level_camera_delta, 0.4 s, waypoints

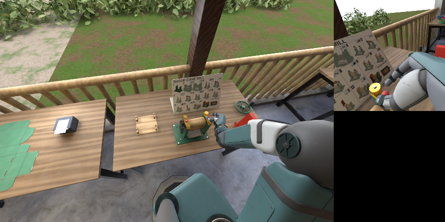R 277 642 373, -40 66 63, 85 0 53, 12, tips 15 28 124, 15 66 126, 7 44 70. Base. Head 60 57. Camera 1628, 0 84 54, 100 0 0

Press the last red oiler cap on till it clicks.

R500491499500500500499t500500500i500500500m500500504 B500500500 E500500
